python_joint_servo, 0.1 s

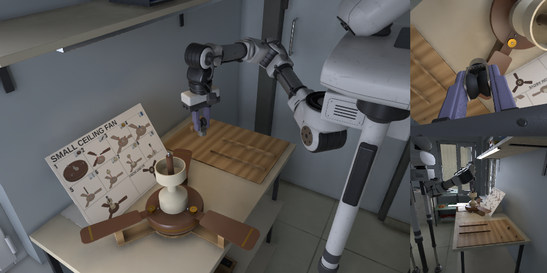R joints 42 110 -65 118 -60 101 -75, 577 144 1115, 0 0 -100, 37 93 0, 26. Torso joints 637. Base. Camera 102 836 1624, 46 -69 -55, -84 -54 -2
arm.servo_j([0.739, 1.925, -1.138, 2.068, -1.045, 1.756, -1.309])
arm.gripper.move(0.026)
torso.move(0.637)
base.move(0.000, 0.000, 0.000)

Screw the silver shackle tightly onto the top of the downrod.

arm.servo_j([0.547, 1.963, -1.151, 1.914, -1.053, 1.797, -1.402])
arm.gripper.move(0.000)
